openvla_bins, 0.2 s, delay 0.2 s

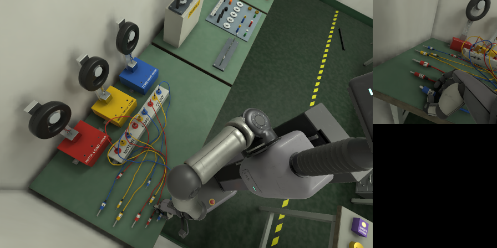R -117 401 793, -45 68 58, -80 -60 8, 11, tips 14 22 90, 15 56 92, 5 36 62, -9 34 55. Base. Camera 891, 17 -35 -92

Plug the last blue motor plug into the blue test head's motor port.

128 128 128 128 128 128 36 128 128 128 128 128 128 128 128 128 128 128 128 128 128 128
